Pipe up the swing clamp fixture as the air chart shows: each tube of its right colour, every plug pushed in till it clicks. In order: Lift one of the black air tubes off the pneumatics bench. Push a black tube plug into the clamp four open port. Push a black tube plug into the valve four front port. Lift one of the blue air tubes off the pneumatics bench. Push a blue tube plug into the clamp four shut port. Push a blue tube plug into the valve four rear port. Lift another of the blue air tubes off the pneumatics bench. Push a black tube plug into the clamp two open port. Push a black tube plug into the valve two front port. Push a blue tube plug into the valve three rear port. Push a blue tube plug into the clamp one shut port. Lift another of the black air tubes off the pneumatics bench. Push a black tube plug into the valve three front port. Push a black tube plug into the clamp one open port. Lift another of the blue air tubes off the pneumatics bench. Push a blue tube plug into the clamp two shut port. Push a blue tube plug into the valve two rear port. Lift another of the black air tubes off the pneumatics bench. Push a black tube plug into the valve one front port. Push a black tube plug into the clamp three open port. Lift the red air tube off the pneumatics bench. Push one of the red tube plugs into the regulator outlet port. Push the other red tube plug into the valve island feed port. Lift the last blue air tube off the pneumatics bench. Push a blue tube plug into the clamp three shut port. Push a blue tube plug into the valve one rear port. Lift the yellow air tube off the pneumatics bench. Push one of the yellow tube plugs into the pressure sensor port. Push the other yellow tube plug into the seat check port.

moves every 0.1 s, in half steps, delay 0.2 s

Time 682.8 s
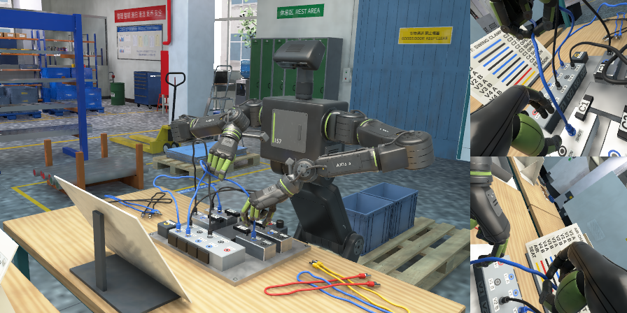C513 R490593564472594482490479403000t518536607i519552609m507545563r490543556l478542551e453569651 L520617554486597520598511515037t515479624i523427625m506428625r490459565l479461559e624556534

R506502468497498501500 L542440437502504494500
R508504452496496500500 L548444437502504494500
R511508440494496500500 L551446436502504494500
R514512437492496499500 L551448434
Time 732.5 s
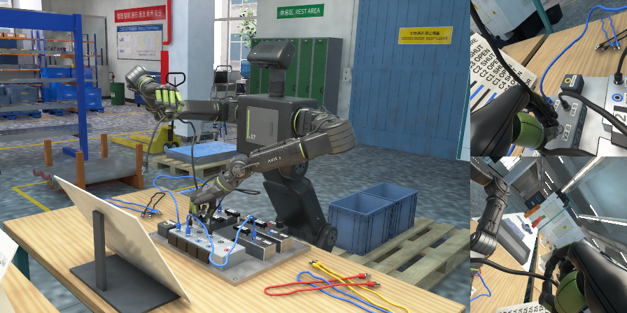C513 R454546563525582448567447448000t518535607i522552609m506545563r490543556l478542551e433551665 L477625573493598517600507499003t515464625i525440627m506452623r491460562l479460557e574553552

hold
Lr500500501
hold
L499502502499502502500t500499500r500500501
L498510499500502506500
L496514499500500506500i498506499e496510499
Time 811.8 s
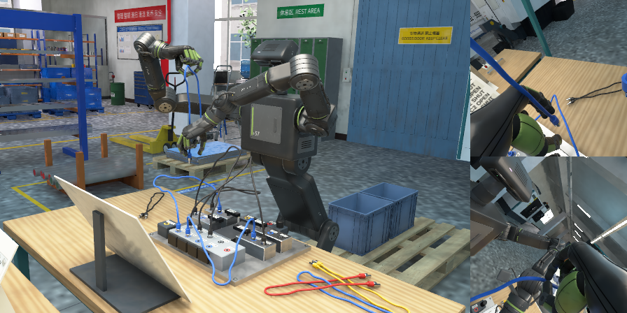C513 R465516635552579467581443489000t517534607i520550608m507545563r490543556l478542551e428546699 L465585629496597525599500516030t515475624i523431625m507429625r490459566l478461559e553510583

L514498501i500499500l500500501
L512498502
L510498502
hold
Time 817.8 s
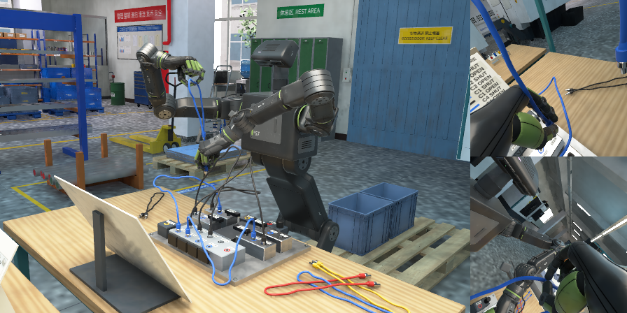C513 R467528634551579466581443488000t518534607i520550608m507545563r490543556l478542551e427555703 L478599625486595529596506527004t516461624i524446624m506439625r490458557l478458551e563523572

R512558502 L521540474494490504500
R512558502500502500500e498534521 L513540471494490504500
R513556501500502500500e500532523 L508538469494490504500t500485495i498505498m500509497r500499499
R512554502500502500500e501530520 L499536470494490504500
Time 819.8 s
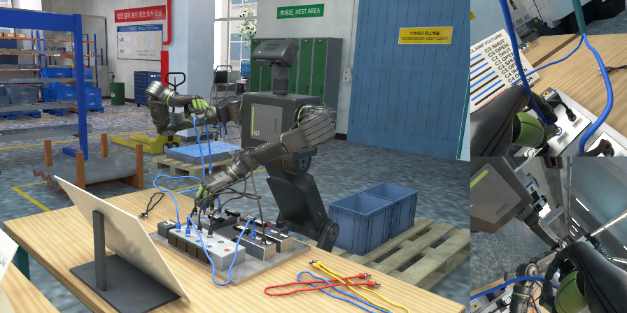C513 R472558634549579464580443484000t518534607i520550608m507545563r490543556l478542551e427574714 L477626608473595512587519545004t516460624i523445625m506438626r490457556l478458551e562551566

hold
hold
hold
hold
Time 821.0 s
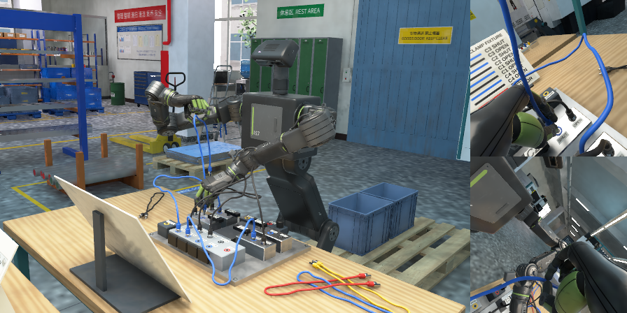C513 R472558634549579464580443484000t518534607i520550608m507545563r490543556l478542551e427574714 L477626608473595512587519545004t516460624i523445625m506438626r490457556l478458551e562551566

hold
hold
L496504500497500497500
L491508501494500493500
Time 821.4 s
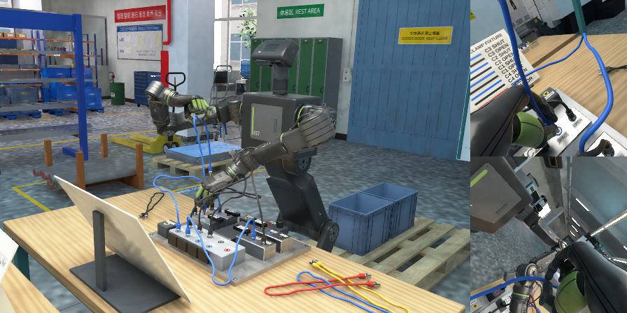C513 R472558634549579464580443484000t518534607i520550608m507545563r490543556l478542551e427574714 L477626608473595512587519545004t516460624i523445625m506438626r490457556l478458551e562551566

R502498501500502500500 L493508502
L497506501499500497500
L502506501
L502506501
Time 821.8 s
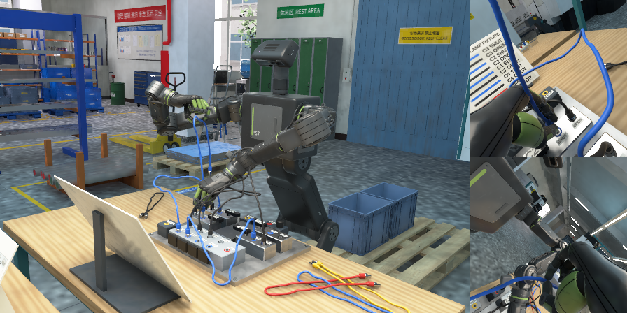C513 R472558634549579464580442483000t518534607i520550608m507545563r490543556l478542551e427574715 L475628608476597510588518545004t516460624i523445625m506438626r490457556l478458551e558551567

L502506501
L502506501
hold
hold
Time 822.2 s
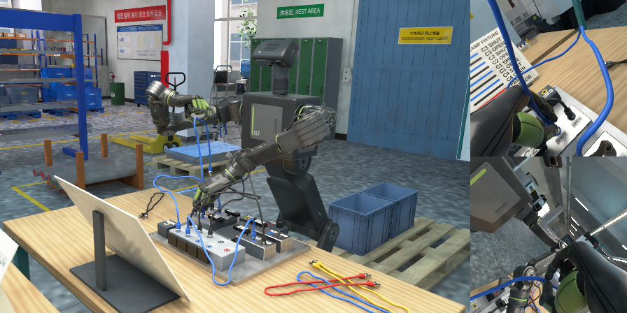C513 R472558634549579463580443483000t518534607i520550608m507545563r490543556l478542551e427574715 L475629608476597509588518545004t516460624i523445625m506438626r490457556l478458551e558552567

L502502501
hold
hold
hold
L504506501
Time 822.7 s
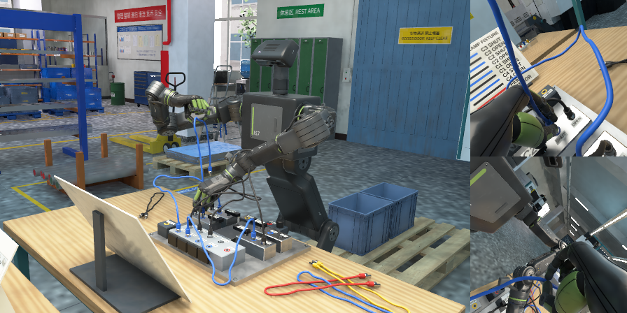C513 R472558634549579464580442483000t518534607i520550608m507545563r490543556l478542551e427574715 L475629608476597509588518545004t516460624i523445625m506438626r490457556l478458551e558552567

L504508501
L504510501
L504512501
hold
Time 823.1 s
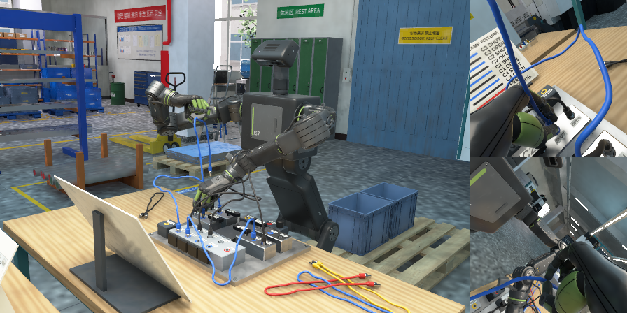C513 R472558634549579464580443483000t518534607i520550608m507545563r490543556l478542551e427574715 L476630608476597509588518545004t516460624i523445625m506438626r490457556l478458551e558553567

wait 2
L504510500
L504512500
L504514500
L504516500
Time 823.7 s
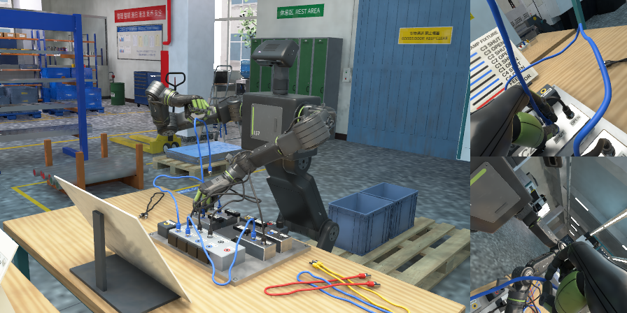C513 R472558634549579464580443483000t518534607i520550608m507545563r490543556l478542551e427574715 L476631608475596509588518545003t516460624i523445624m506438626r490457556l478458551e558554566

L504516500
L504514500
L504514500
L504514500e493504502
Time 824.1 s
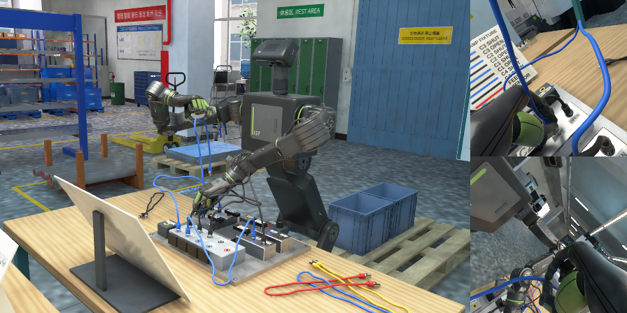C513 R472558634549579464580442483000t518534607i520550608m507545563r490543556l478542551e427574715 L476632608475596509588518545000t518458623i522449623m506437626r490457556l478458551e558555566

L504512500
hold
hold
Lt498488495i500505499
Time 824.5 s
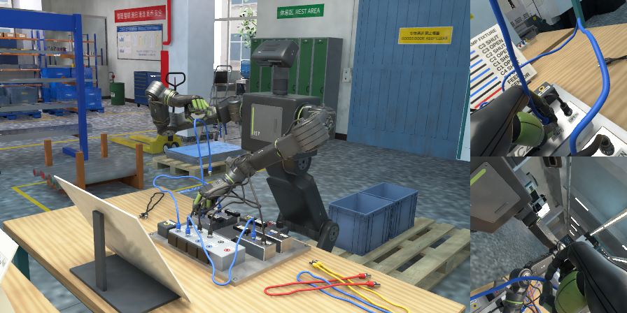C513 R472558634549579464580442483000t518534607i520550608m507545563r490543556l478542551e427574714 L475633608475596509588518545000t519458623i522447624m506438626r490457556l478458551e558555567

hold
Li499505498m499511496
R502498501
Lt498489496i499504498
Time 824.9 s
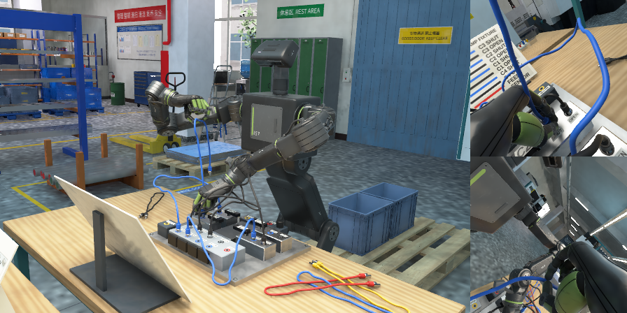C513 R472558634549579463580442483000t518534607i520550608m507545563r490543556l478542551e427574714 L475633608475596509588518545000t519458623i523447625m506438626r490457556l478458551e558555567

Lt498490496m500510496
hold
hold
hold
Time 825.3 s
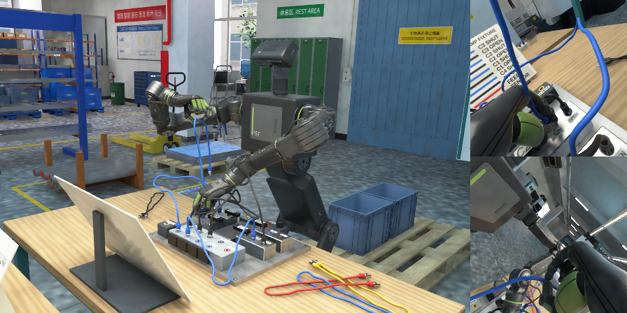C513 R472558634549579463580442483000t518534607i520550608m507545563r490543556l478542551e427574715 L475633608475596509588518545000t519458623i523447624m506438626r490457556l478458551e558555567

hold
L507502498
L507500498
L506498500
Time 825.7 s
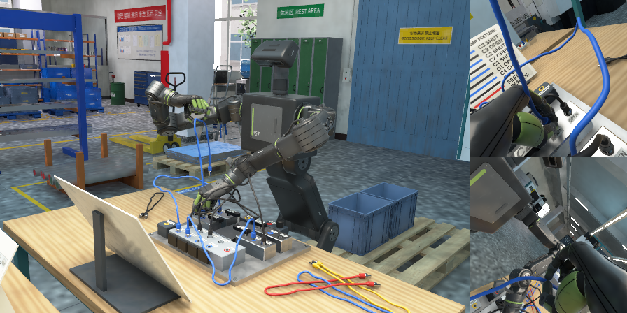C513 R472558634549579464580442483000t518534607i520550608m507545563r490543556l478542551e427574715 L475633608475596509588518545000t519458623i523447624m506438626r490457556l478458551e558555567

L506496500i499503499
Lt497496498i499500500m500507497r500501502l500501501
Lt496506500i500494500m500502498r500501504l500501503
Lt496512501i501489501m500499499r500503507l501503506
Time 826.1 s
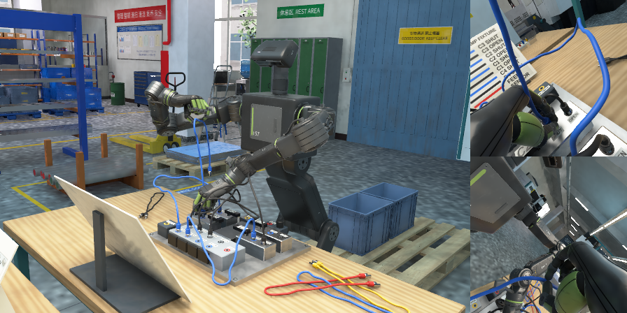C513 R472558634549579464580442483000t518534607i520550608m507545563r490543556l478542551e427574715 L476633608476597510588518545001t519458623i523447624m506437626r490457556l478458551e558555567

Lt496513501i501490501m500499499r500502507l501502507
Li500492501m500499499r500501505
Lt499503500i500498500
L500498500r500500502
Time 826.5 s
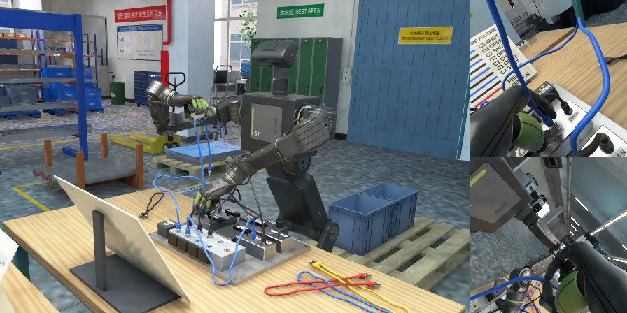C513 R472558634549579463580443483000t518534607i520550608m507545563r490543556l478542551e427574715 L476633608476597510588518545019t515470624i524436625m507435626r490460564l479461558e558555567

L500496500m499501500
L498488499498500495500i500501500
L498480499497498490500
L498478499498498489500
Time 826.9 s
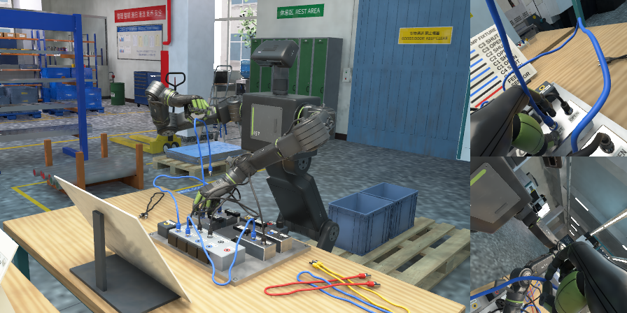C513 R472558634549579464580443483000t518534607i520550608m507545563r490543556l478542551e427574715 L476632608477597509588516545021t515471624i524435625m506435625r490460566l479461559e557553567

L497478497498498489500
L497476497496498488500
L499478497496498488500
L500486500m501499500
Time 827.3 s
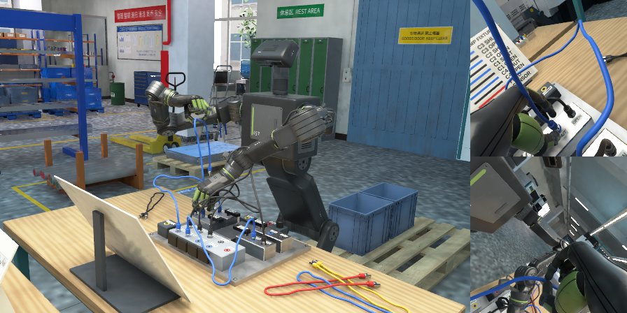C513 R472558634549579464580442483000t518534607i520550608m507545563r490543556l478542551e427574715 L476628607485599507588510545020t515471624i524436625m506436625r490460566l479461559e554545569

Li500499500e494488504
Lm501499501
Lt500496501i500504501m500503501
Li500504500m500504500
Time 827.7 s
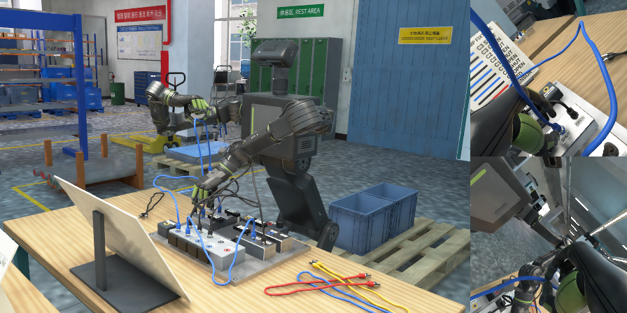C513 R472558634549579464580442483000t518534607i520550608m507545563r490543556l478542551e427574715 L476626607489599506589507546020t515471624i524436625m507437625r490460566l479461559e552542570

L502498501t500495500i500505500m500505500
Lt500494499i500506499m500505500
L502498501t501496499i500502500m499501500
Lt501491498i499504499m499502499r500499498l500500499
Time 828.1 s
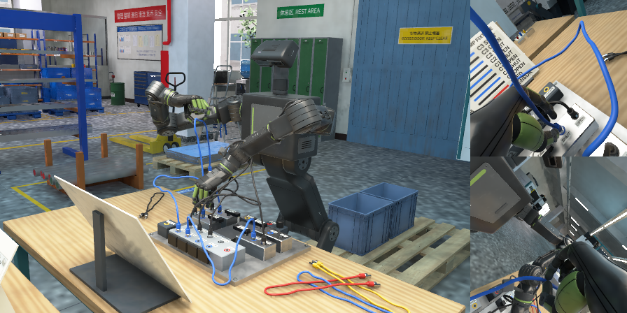C513 R472558634549579464580442483000t518534607i520550608m507545563r490543556l478542551e427574715 L475626607489599506589507546010t515467625i524441625m507442625r490460566l479461559e552542570

Lt500499500i500501500m500501500r500499500l500500501
Lt501494498i499503499m500504499r500500499l500500499
Lt500499500i501500500m500499500r500500501l500500501
Lt501493498i499503499m500502499r500500499l500500499
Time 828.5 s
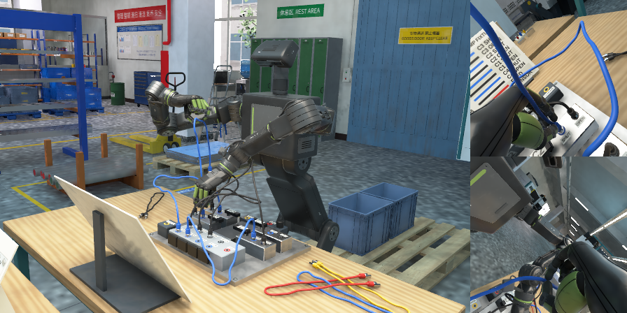C513 R472558634549579464580442483000t518534607i520550608m507545563r490543556l478542551e427574715 L476626607489599506589507546002t515461624i523444625m506445625r490459566l479461559e552542570

Lt500499500i500501500m500500501r500500501l500500501
Lt500494498i499503499m500503499r500500498l501499499
Lt501488496i499507498m500505498r500500497l501499497
L502502501t501489496i499506498
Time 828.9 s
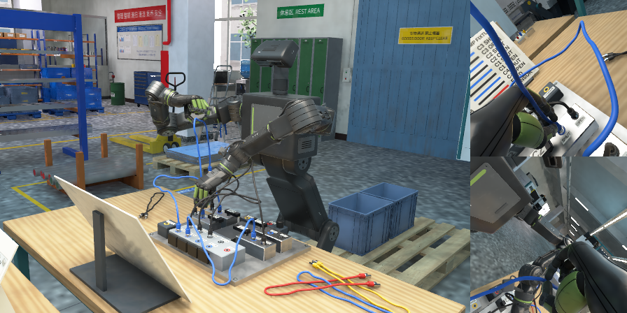C513 R472558634549579464580442483000t517534607i520550608m507545563r490543556l478542551e427574715 L476626607489599506589507546000t515460623i523445625m506447624r490460566l478461559e552542570

L502506501t501492497i499504498m500502499r500500497
L502506501t501495499i499503499m500500501r500500497l500500498
L503508499t500498499i500502499m500498501l500500498
L503510499t500499500i500502500r500500497l500500498
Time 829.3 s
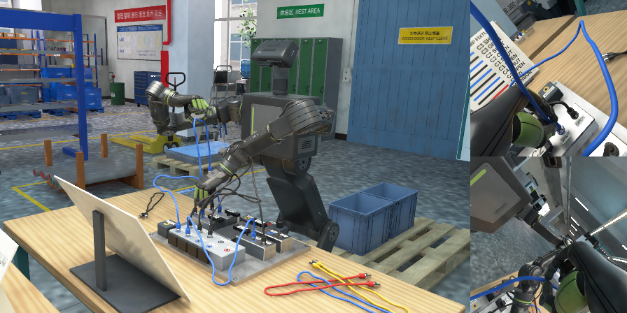C513 R472558634549579464580443483000t517534607i520550608m507545563r490543556l478542551e427574715 L476627607489599506589507546000t515458623i523445625m506451623r490460562l479460556e552543570

L503514499t500501500m500498501r500499498l500499498
L503516499i499501500r500499500l500499500
L503514499l500500501
L504514501t500502501i500499500m500496502r500500502l500501502
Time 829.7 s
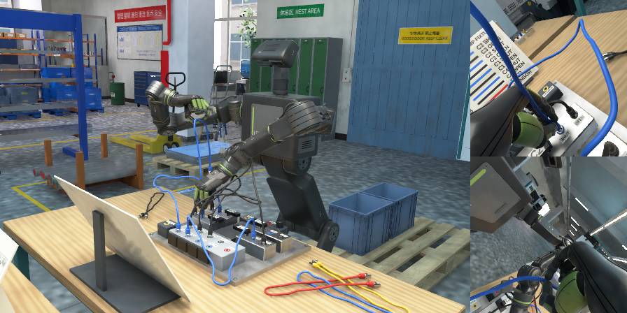C513 R472558634549579464580443483000t517534607i520550608m507545563r490543556l478542551e427574715 L476628607488599506589508546000t515459623i524446625m506450623r490459559l478459553e552544569

L506518502t500500501m500497502r500500502l501501502
L506520500t500499500i500500501
L504520500t500498499
Lt500499500
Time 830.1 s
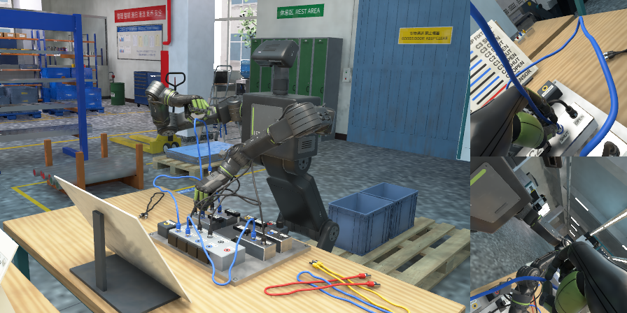C513 R472558634549579464580443483000t517534607i520550608m507545563r490543556l478542551e427574715 L475629607488599506589508546000t515460624i523446624m506451621r490459561l479460555e552545569

hold
L504512500t500500501
Lr500500501l500500501
hold
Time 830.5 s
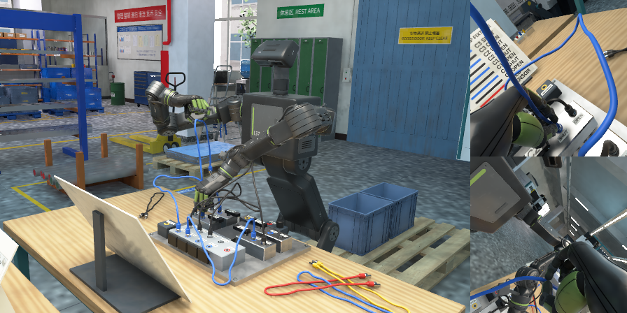C513 R472558634549579464580442483000t517534607i520550608m507545563r490543556l478542551e427574714 L475630607488599506589508546000t515460624i523446626m506452622r490459561l479460556e552546569

Lr500500502l500500501
Lm501497503l500500501
hold
hold
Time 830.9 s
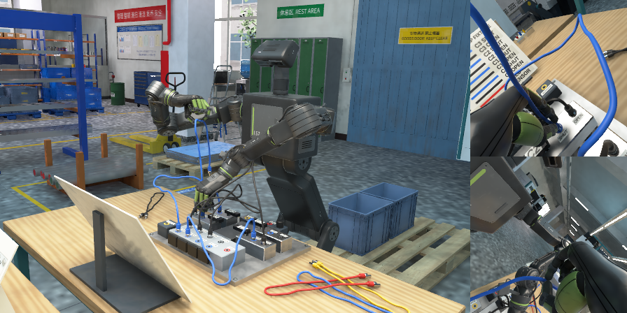C513 R472558634549579464580443483000t518534607i520550608m507545563r490543556l478542551e427574714 L476630607488599506589508546000t515460624i523446626m506452622r490459563l479460557e552546569

Li500501500l500500501
Lr500501501
hold
hold
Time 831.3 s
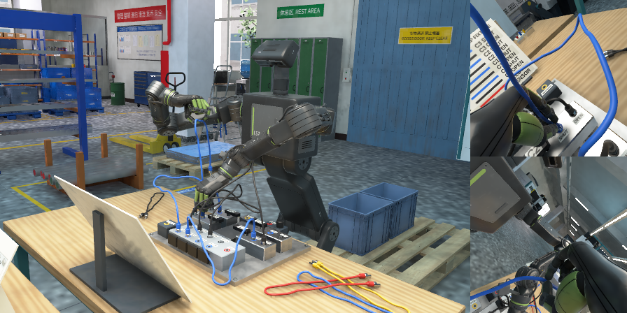C513 R472558634549579464580443483000t518534607i520550608m507545563r490543556l478542551e427574714 L476630607488599506589508546000t516460624i523447626m506452622r490459564l479460558e552546569

hold
hold
L504508500
L504504501
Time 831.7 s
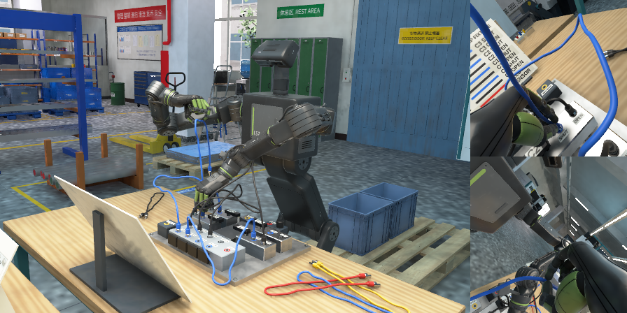C513 R472558634549579464580443483000t518534607i520550608m507545563r490543556l478542551e427574714 L476629607488599506589508546000t516460624i523447626m506452622r490460565l478460558e552546569

L502500501t499499500
L502498501
L502498501t499502500i500498500m500494503
Lt499508500i501492500m500488503r500500501l500501501
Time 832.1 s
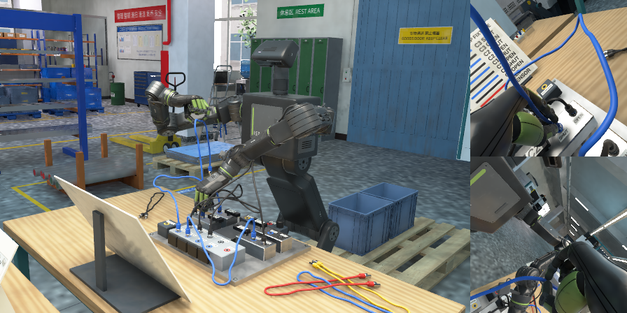C513 R472558634549579464580442483000t518534607i520550608m507545563r490543556l478542551e427574715 L476629607489599506589507546000t516460625i524446626m506452623r490460565l478460558e552545569

Lt500511500i500489500m501484503
Li500490499m500483502r500500501
Lt500505500i500493500m500486502
Li500496500m500491501
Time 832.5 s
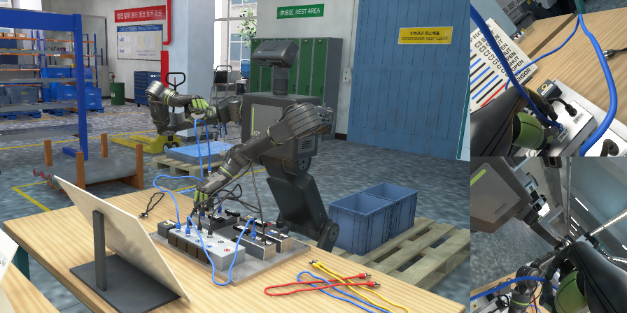C513 R472558634549579463580443483000t518534607i520550608m507545563r490543556l478542551e427574715 L476629607489599506589507546014t515468625i524438626m506441624r490460565l478461559e552545569

Li500497500m500494500
L503494499t500505500i500494500m500492500
R502498501 L504474495t500507500i500492500m499490500l501499501e506476502
R501496498 L505450491i500492500e514456503
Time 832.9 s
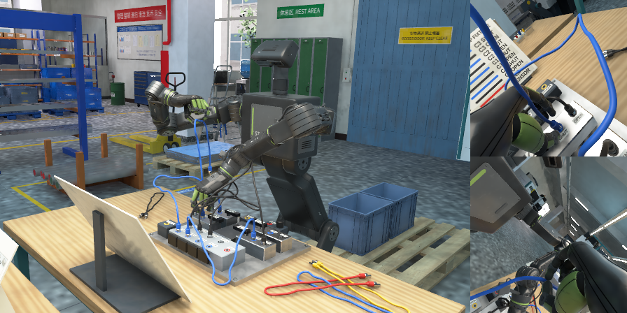C513 R472558634549579464580442483000t518534607i520550608m507545563r490543556l478542551e427574715 L476629607489599506589507546025t515471625i524433625m507431625r490460566l478461559e552545569

R495496496500504500500 L509428482502502501500m499494500e537442499
R490496494500508500500 L512412470504504501500e553434501
R485494490502514501500 L518406460504506501500i500502500e573434500
R482492486502516501500 L522404455504508501500i500504500m499497501l500501499e585454497
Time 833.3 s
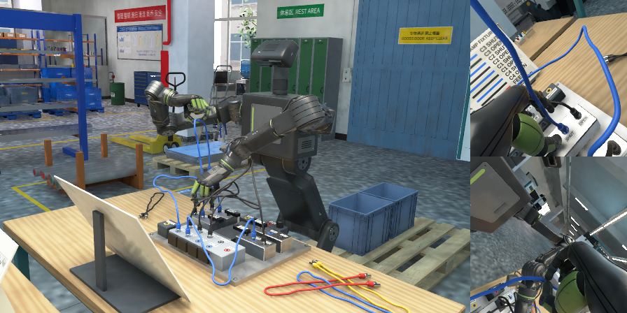C513 R471558634549579463580442482000t517534607i520550608m507545563r490543556l478542551e427573715 L477618605489599507589507544038t515478625i524424625m507426625r490460566l479460560e559534569

R477492482502518501500 L525404452506510502500e590460501
R474492479502522501500 L523406451506510502500m500503500e583474502
R471492476500524500500 L521408450504510500500m501505500e575490501
R469490475500526500500 L521410450504512500500
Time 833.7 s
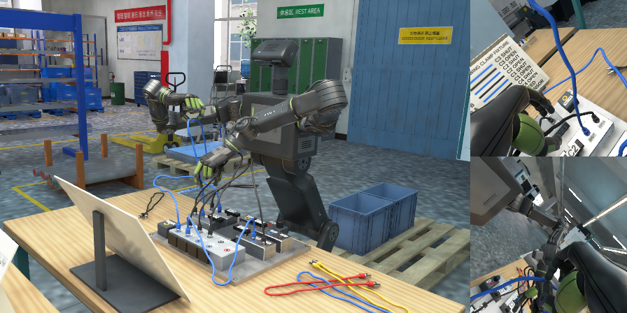C513 R466557630544580458577443471000t517534607i520550608m507545563r490543556l478542551e426572717 L481598595489599511592506538038t515478625i524428625m506423625r490460566l479461559e578525569

R470492473502528501500 L519418441504512500500
R468492471502532501500 L514428430504510500500m500501500
R467492468502534501500 L508444419504510500500
R471492465502534501500e496480509 L502458411504512500500t500499499
